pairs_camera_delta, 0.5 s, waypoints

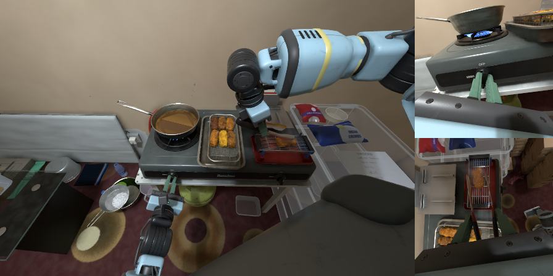R 170 -38 483, 44 53 72, 19 73 -65, 50. L -141 164 588, 1 -60 80, 92 32 23, 11. Base. Head -24 49. Camera 1144, 0 -66 -75

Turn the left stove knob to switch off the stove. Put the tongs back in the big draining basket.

R: position x=-9 y=-6 z=-10 rotation rx=+0.0 ry=+0.1 rz=-0.1 grip=-1 | L: position x=+2 y=+1 z=+0 rotation rx=-0.2 ry=+0.0 rz=+0.0 grip=-4 | base forward=+0 left=+0 turn_left=+0.0
